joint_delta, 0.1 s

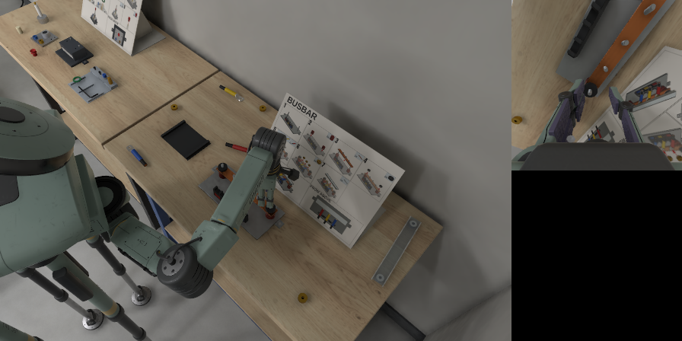R joints 72 113 -75 105 -64 98 74, 659 -107 104, 0 0 -100, 59 81 0, 42. Torso joints 578. Base. Camera 368 -636 1086, 25 52 -82, 90 -43 0

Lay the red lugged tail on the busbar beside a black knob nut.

R459478529516496527320500 B500500500
